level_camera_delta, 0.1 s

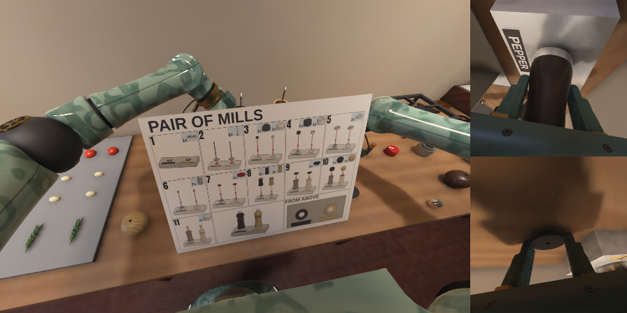R 275 413 428, -41 79 45, -75 0 -66, 40. L 15 345 403, 60 79 5, -7 -1 100, 51. Base. Head -9 51. Camera 430, 0 77 63, 100 0 0

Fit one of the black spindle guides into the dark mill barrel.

R500500500500500500490 L500501501500500500521 B500500500 E500500
